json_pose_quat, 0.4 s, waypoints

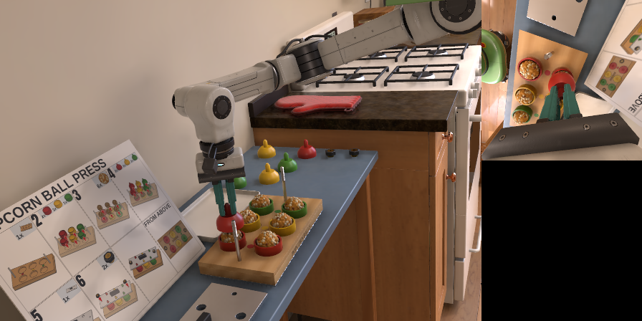R 798 195 122, 0 0 -100, 92 38 0, 13. Base. Camera 388 1077 598, 36 -86 -36, -93 -33 -14
{"arm": {"position": [0.798, 0.195, 0.122], "rotation": [0.001, 0.555, 0.832, 0.000], "gripper": 0.013}, "base": [0.000, 0.000, 0.000]}

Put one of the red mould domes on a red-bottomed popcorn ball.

{"arm": {"position": [0.799, 0.195, 0.097], "rotation": [0.001, 0.556, 0.831, 0.001], "gripper": 0.000}}
